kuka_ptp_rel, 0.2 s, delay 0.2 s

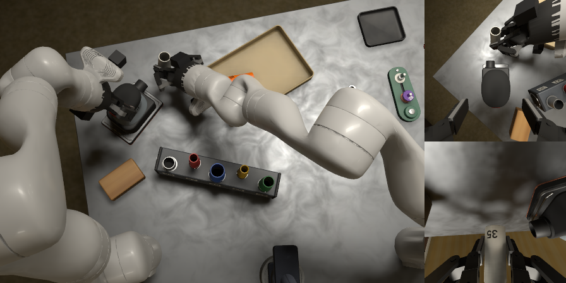R joints 61 56 11 91 -1 -14 -26, 521 265 56, 52 54 -66, -59 79 18, 33. L joints -16 10 2 126 -21 37 73, 401 371 176, 21 -16 -97, -62 -78 -1, 85. Camera 106 165 1092, 21 -1 -98, -3 -100 0

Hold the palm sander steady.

R: PTP_REL {A1 -9.65, A2 1.88, A3 -11.77, A4 -1.83, A5 3.48, A6 2.58, A7 -2.31}
R: GRIP(23.8)
